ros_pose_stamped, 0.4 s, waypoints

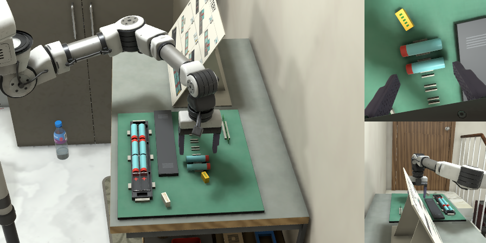R 644 -364 56, 0 1 -100, -94 34 1, 82. Camera 55 -1405 1115, 36 69 -63, 90 -44 2
pose: {position: {x: 0.6438, y: -0.3636, z: 0.0555}, orientation: {x: -0.574, y: 0.819, z: 0.004, w: 0.001}}
gripper: {position: 0.0820}

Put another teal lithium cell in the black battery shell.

pose: {position: {x: 0.6427, y: -0.3648, z: 0.0356}, orientation: {x: -0.566, y: 0.824, z: 0.004, w: 0.001}}
